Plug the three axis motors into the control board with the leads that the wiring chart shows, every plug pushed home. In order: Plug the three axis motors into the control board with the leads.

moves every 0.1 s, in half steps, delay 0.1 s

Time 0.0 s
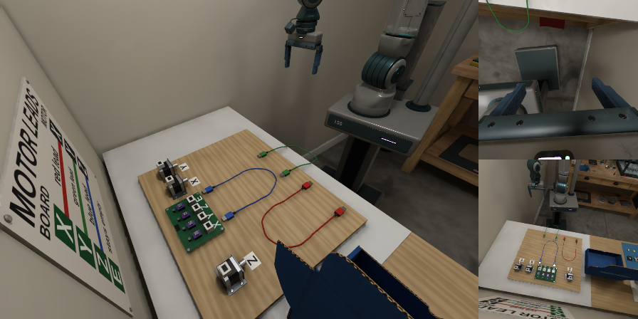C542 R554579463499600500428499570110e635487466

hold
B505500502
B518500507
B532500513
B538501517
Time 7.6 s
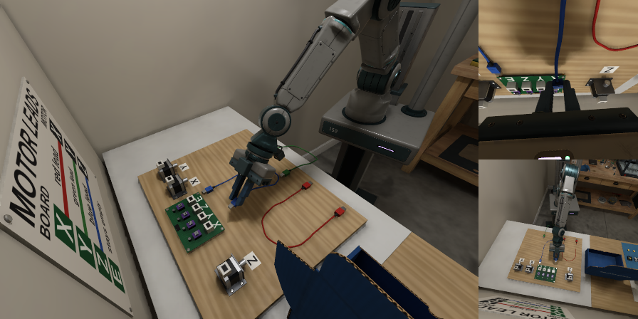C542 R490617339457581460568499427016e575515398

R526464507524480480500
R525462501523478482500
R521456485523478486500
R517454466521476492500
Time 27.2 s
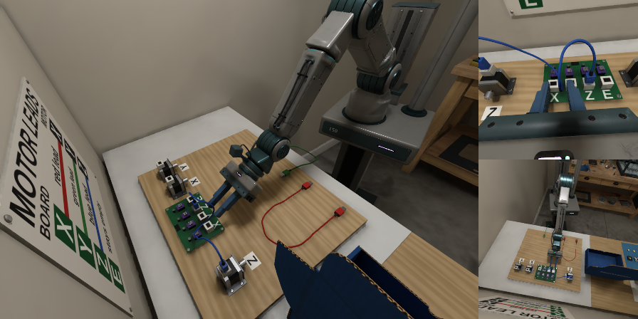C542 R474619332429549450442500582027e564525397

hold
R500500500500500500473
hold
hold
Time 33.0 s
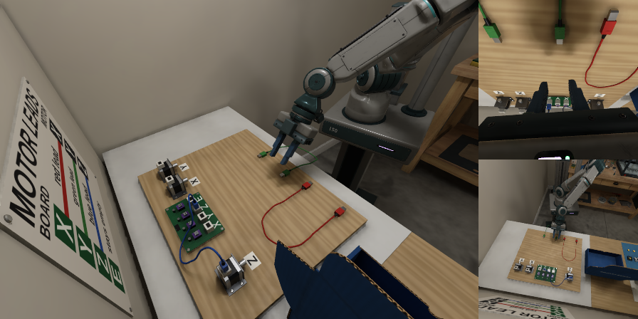C542 R523611371454584471562506422034e620511384

R531532526478506517500e534552446
R525540520478506517500e532586419
R514534516484504514500
R505516508493502507500
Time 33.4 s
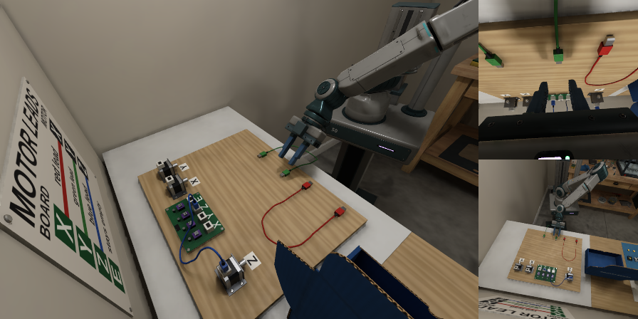C542 R530620376442572460557501418034e627522373

hold
hold
R500504500500500500494
R504528498
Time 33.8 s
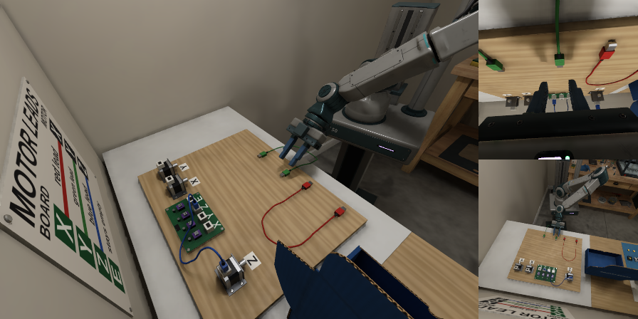C542 R530620376442571460557500418034e627524372

R508554495
R506556494
R501542498
R499522502
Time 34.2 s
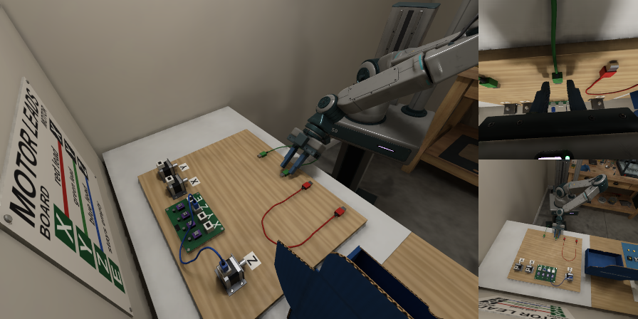C542 R531629375442571460557500418028e626532366

hold
hold
R502498501499500497472
hold
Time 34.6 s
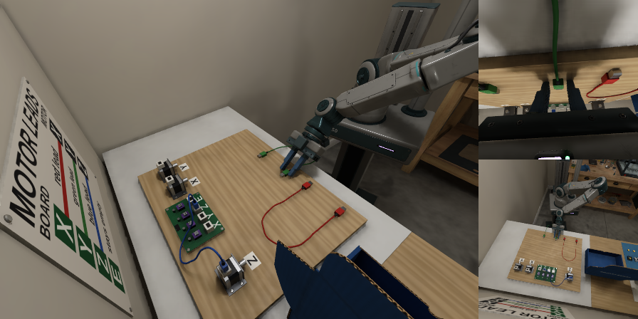C542 R531631376442571460557500418016e625535364

R500500500500502500500
hold
hold
hold
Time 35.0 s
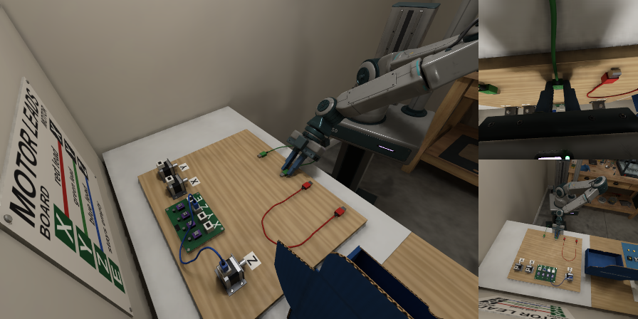C542 R531631376442571460556500417016e625535364

R488468493504496498500e501464522
R479438485509494494500e499422551
R475434484517492487500e486402571
R475448484524488484500
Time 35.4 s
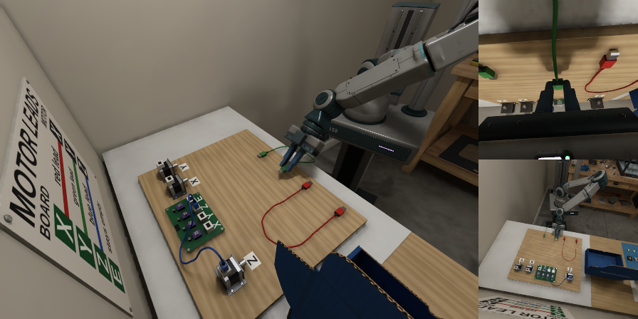C542 R528623374445574462559502419016e625527369

R471456479527484484500
R467458477527482484500e463454548
R461460476524480484500e472492511
R459462472524478484500
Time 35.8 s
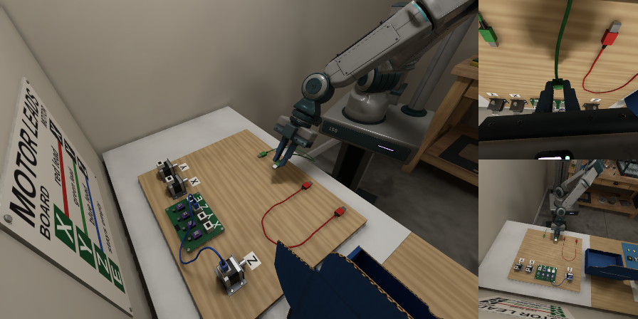C542 R522614370459586471568508428016e618512383

R455466470524478484500
R449468468523476486500
R442472464521472489500
R437474458518470494500
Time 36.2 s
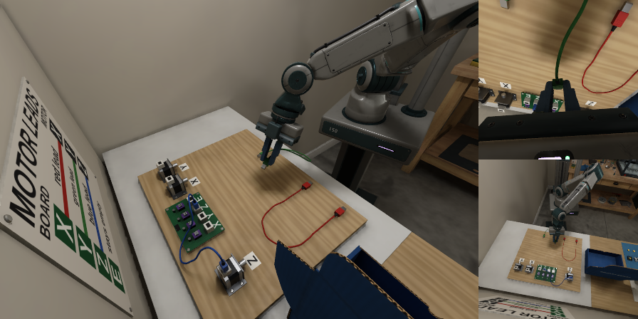C542 R510606362473595481582512444016e608519377

R432478455513468499500
R428482453510466504500
R428488453504468509500e441534492
R435492457503464514500
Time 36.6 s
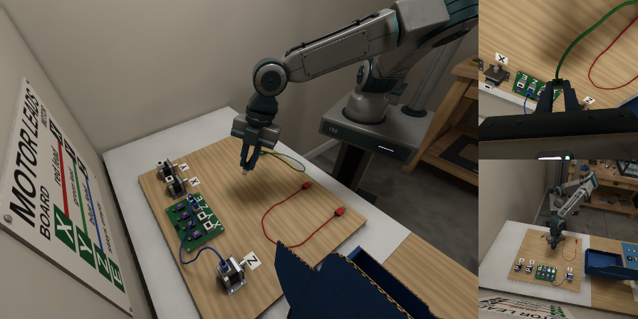C542 R497602354476596484592516463016e598525375

R460498473510438518500
R486498489521410520500
R500498500527396521500
R500498500528394522500e494480517
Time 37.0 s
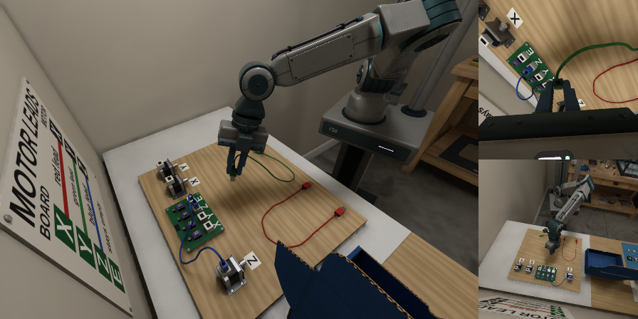C542 R490601349474594481595529514016e590527376

R500502500531394522500
R500502500531394522500
R502500501531394522500
R502498501529394521500
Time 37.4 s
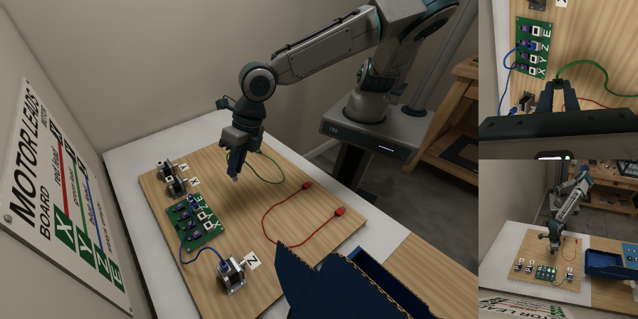C542 R490601349473594481551531580016e588523380

R500500500529394521500
R495500497528398522500e487488520
R475502484518426523500
R454504469504456524500
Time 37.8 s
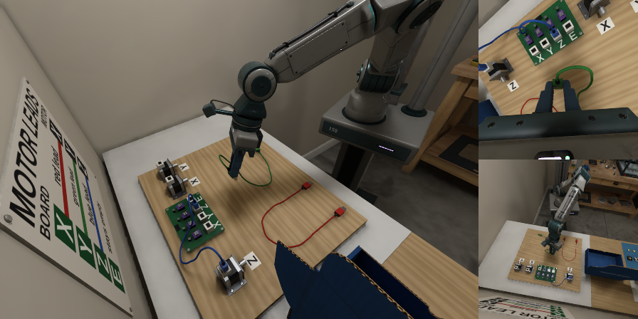C542 R489601349472594481479514597016e585519386

R443510462496472526500
R444512465491476530500
R452516468490480531500
R455520470492482532500
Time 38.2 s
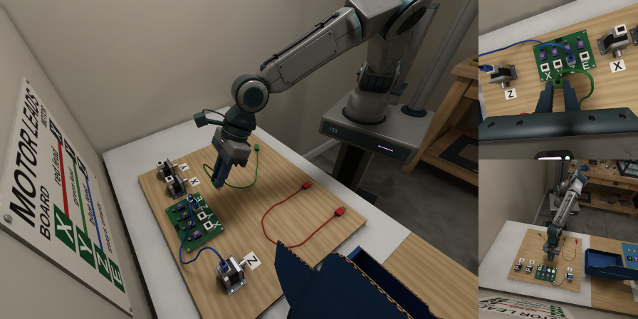C542 R478603341459587471457509590016e580522386

R458526473492484532500
R463532477492484532500
R470544484492488528500
R478550486494492520500
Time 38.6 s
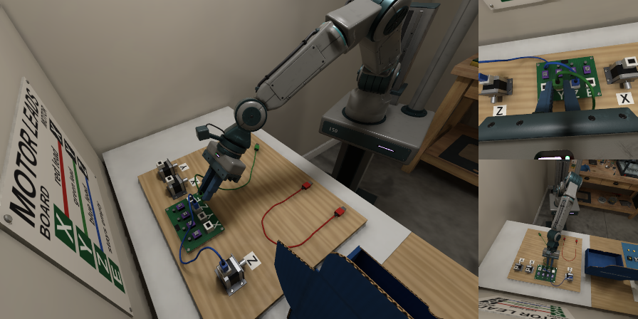C542 R469609336445574461445502583016e573523390

R488534493497496512500
hold
hold
hold
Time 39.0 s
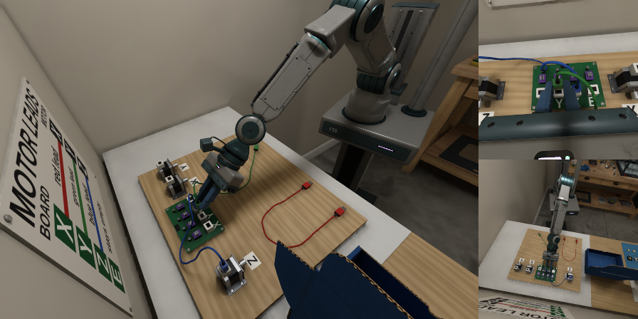C542 R467615335440569459442499582016e564525397

R500502500
hold
R500502500
R500512500
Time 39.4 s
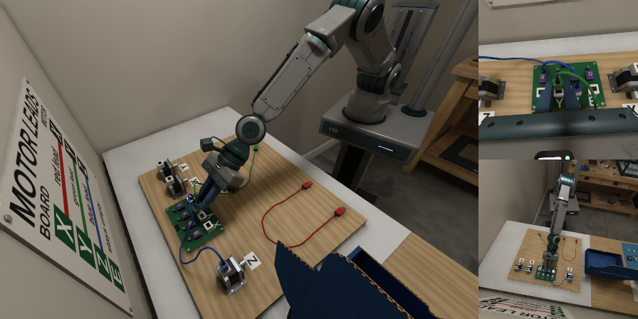C542 R467615335440569459443499582016e564525397

R501522498501500498500
R503524499
R501518498
R501514503
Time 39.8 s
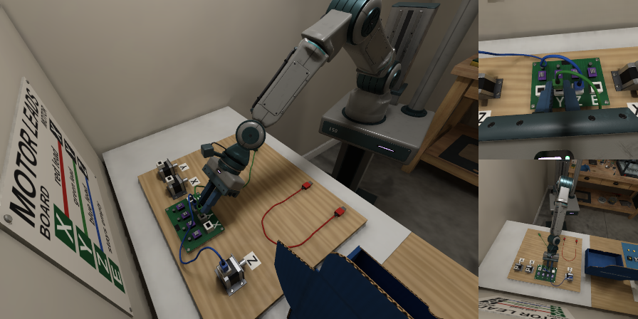C542 R467619334441569459443499582016e562527396

R500514500
R500518500
R502522501
R502530501
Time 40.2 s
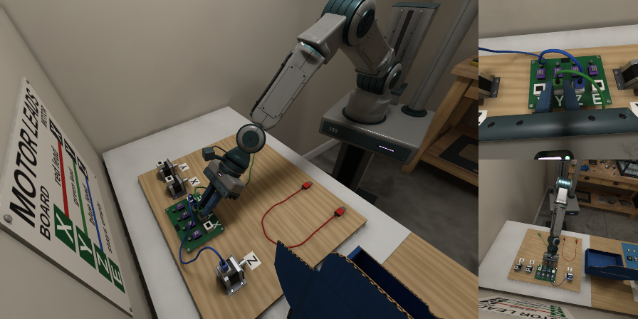C542 R467621334440569459443499582016e560528398

R502536501
R502538501
hold
R502514501
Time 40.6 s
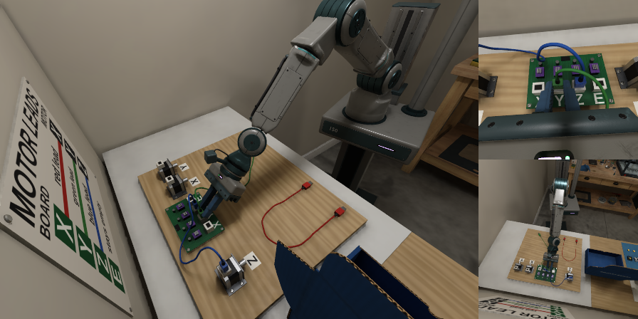C542 R467623334439567458443499582016e557530400

R502500501
R502496501
hold
hold
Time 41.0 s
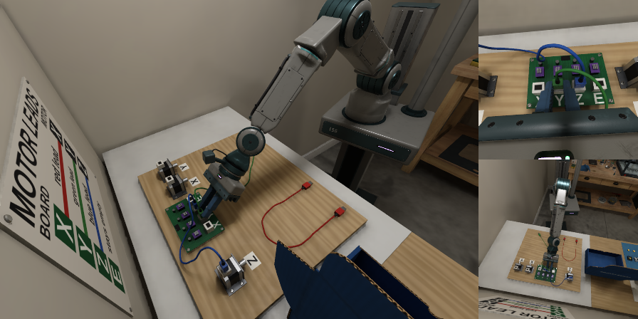C542 R467623334441569459443499582016e559529398

R502496501500500500511
hold
hold
hold
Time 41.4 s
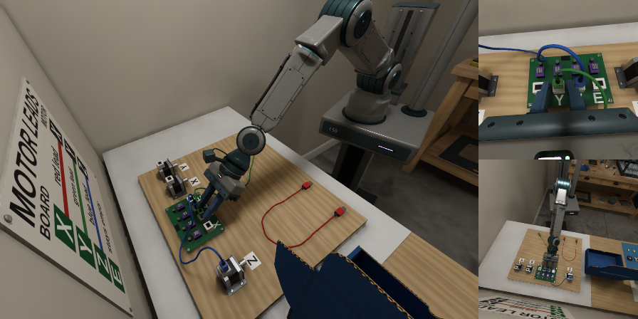C542 R467623335441569459443499582027e559529398

R526472519
R552446535501498498500
R562440541505494489500
R556458531509492475500
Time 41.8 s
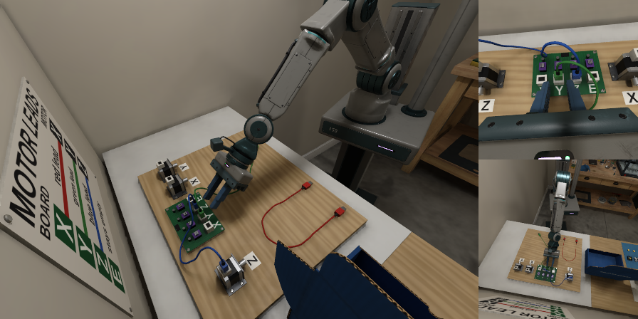C542 R474616339442570459442500581027e562522402

R552468523513492468500
R551470525517492466500
R554476527521492463500
R555482525522492464500
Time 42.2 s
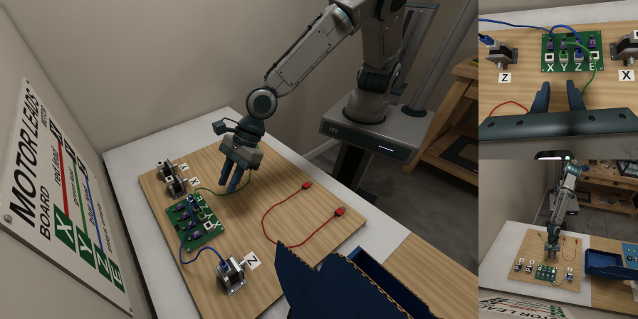C542 R485609344462584463437506578027e576515397

R556486523526494467500
R558488524527494468507
R559492523527496468500
R560494521527498468500
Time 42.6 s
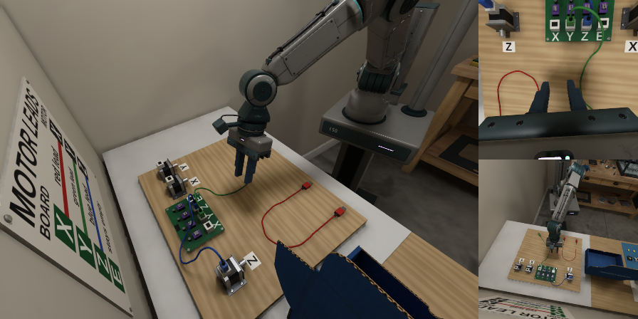C542 R497606349485596477436508576034e580515394

R560496521529498469500
R561498519529498469500
R559502518531500470500
R559504518531502470500e500528469
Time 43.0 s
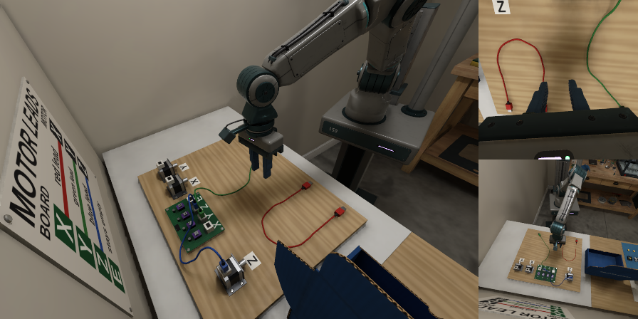C542 R511605354509600499437507577034e581518389

R560508517531502470500
R560508517530502471500
R559510518528504470500
R560512517529504469500
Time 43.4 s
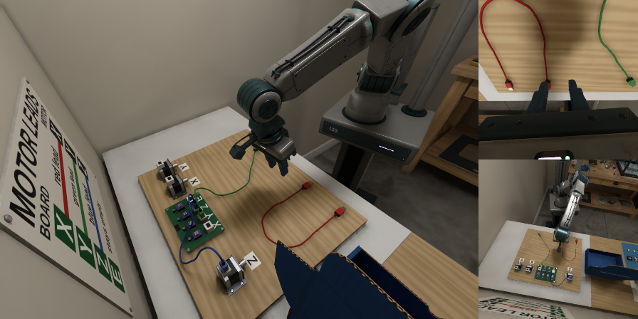C542 R522607356527595516439504579034e580522385

R558516517529504469500
R555520513528502470500
R554524515526502469500
R553528514525502468500
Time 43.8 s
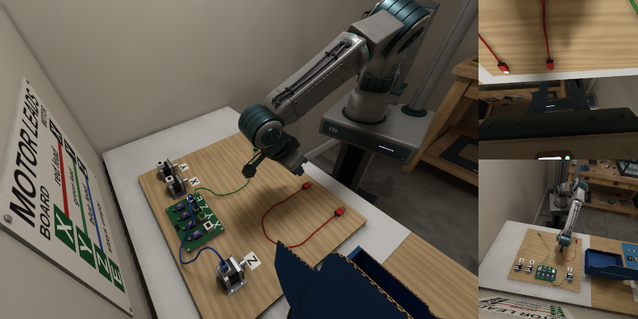C542 R534610359547582533442501581034e578530380

R546538513522504472500
R539548510519502477500
R525538506511500486500
R510516504504500493500
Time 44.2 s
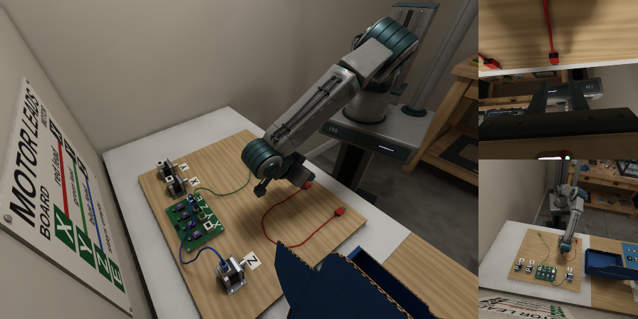C542 R543619362562565543443500582034e575539376

hold
hold
R501528498499500502494e502516489
R506554499
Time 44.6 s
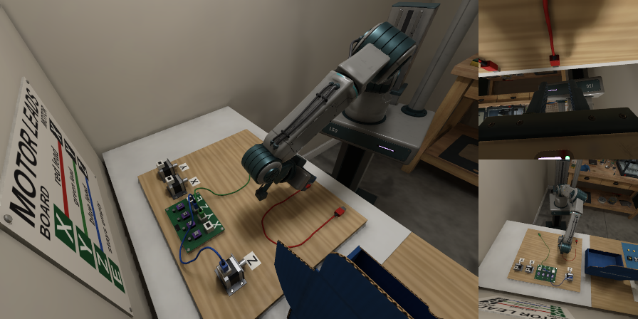C542 R544620362563564544443500582032e574541375

R506558499
R501540498
R500520500
hold
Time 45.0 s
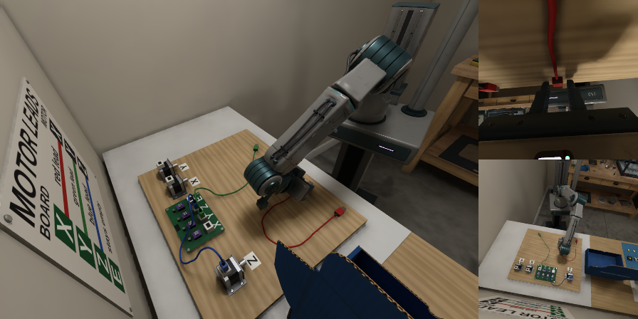C542 R544630362563564544443500582028e573547372

hold
R500500500500500500472
hold
hold
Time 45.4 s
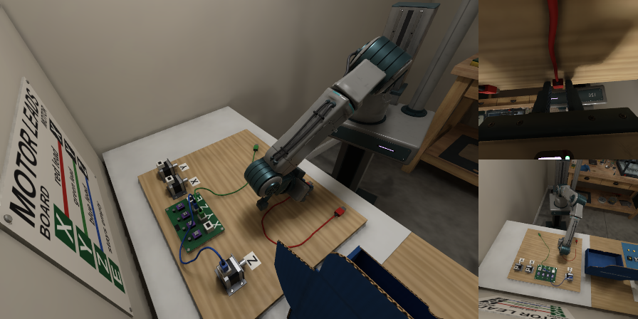C542 R544631362563564544443500582016e573547372

hold
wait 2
R485464493495500504500
R469430485491500511500
R460420482485500521500
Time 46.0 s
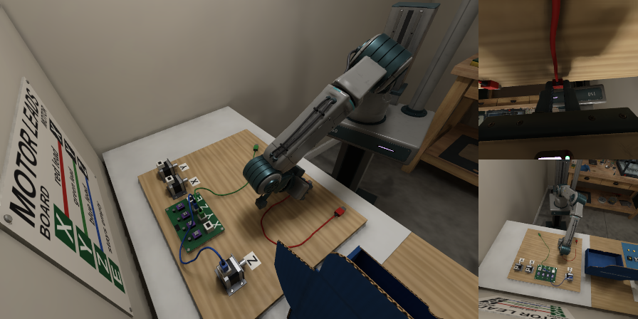C542 R541624360560568541443501582016e574543374

R458434481480500528500
R453446478478500531500
R448452474477500533500
R444460472477500533500e521462515
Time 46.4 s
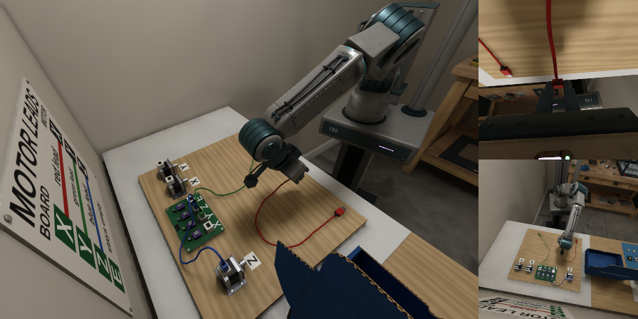C542 R533613356546583532443500582016e577534378

R443464471476500535500
R439470469476500535500
R436474470475500532500
R435478469475500532500
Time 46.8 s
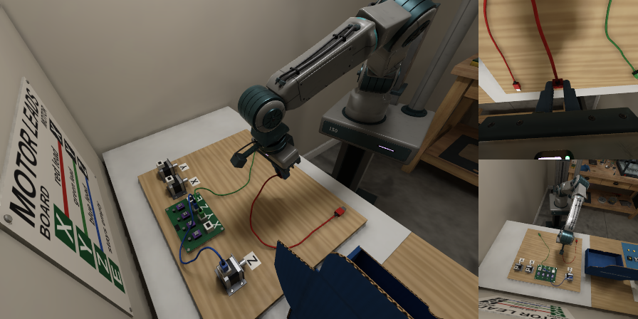C542 R521605350525595517443500582016e580527381

R435482469477500533500
R433486468476500535500
R433492468476500535500
R431494466476500535500
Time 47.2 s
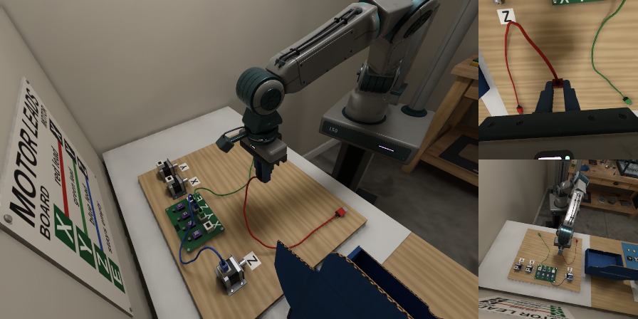C542 R507602344501600500443500582016e581523384

R431498466475500532500
R431504466475500532500e500500500
R433508468476500535500
R434514466476500535500
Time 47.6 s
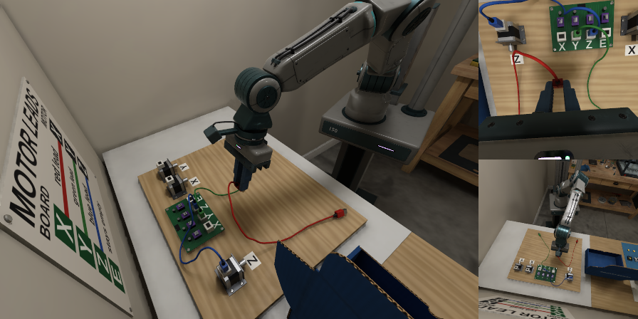C542 R492602337478596484443501582016e581522385

R434518466476498535500
R435530469477498533500
R441538470475500532500
R453552478479500527500
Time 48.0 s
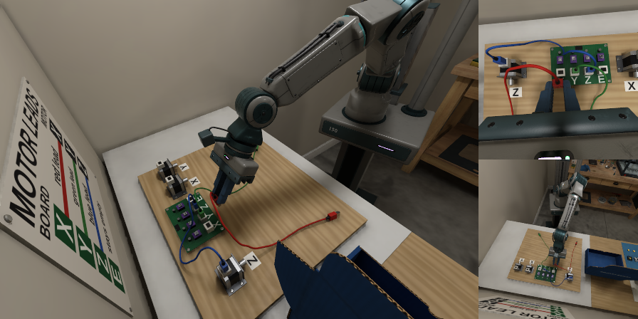C542 R478606330456584469442500581016e578524385

R466558486486500519500
R483540494493500512500
R495516497
hold
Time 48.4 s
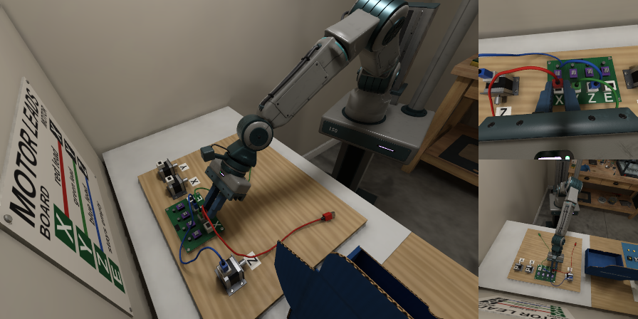C542 R472615327446575462442500581016e571528387

hold
hold
hold
hold
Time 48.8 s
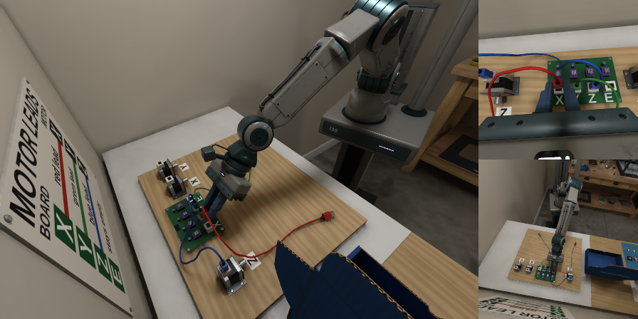C542 R472615327446575461442500581016e571528387

hold
hold
hold
hold
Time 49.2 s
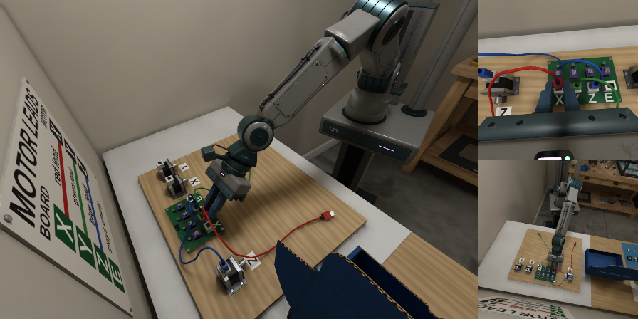C542 R472615327446575462442500581016e571528387

hold
R501514498500502500500
R502526497500504500500
R502526497
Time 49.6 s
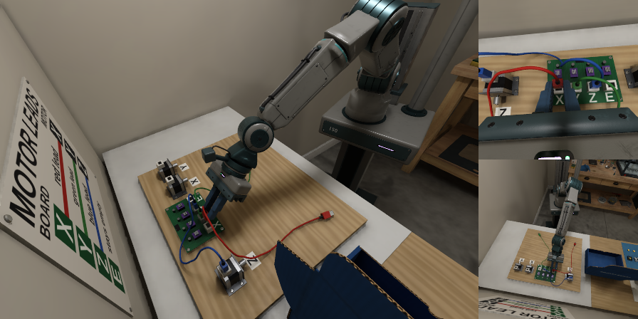C542 R472616327446575462443500582016e571528386

R500518500
R499514502
R499516502
R500516500
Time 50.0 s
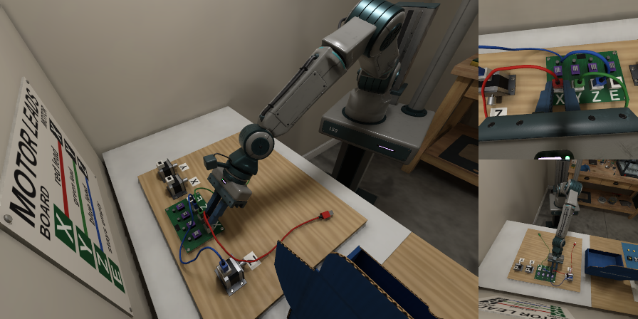C542 R472621327445575462443500583016e570531385

R502522501
R502532501
R502536501
R500538500
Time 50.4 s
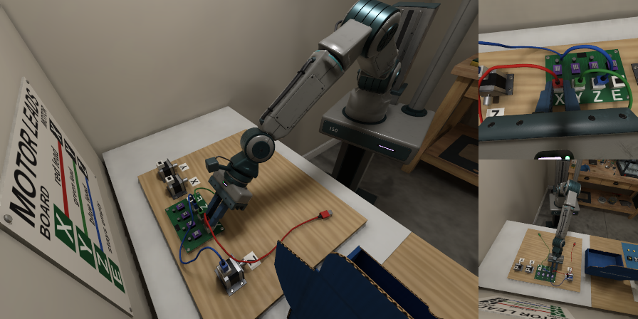C542 R472623327444573461444500583016e568532386

R502528501
R502514501
R502498501
R502496501
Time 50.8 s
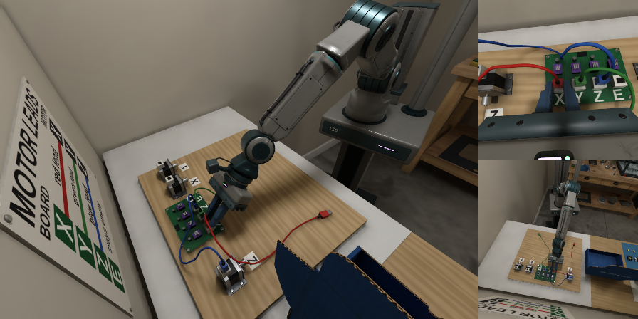C542 R472623327444574462444500583016e568532387

hold
hold
R502496501500500500511
hold
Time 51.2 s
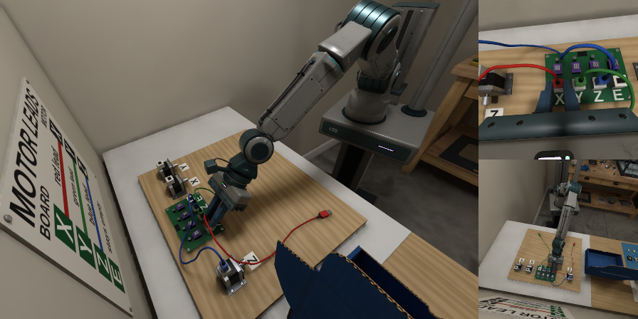C542 R472623327445575462443500582017e569532386

hold
hold
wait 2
R524470515
R546444529501500498500
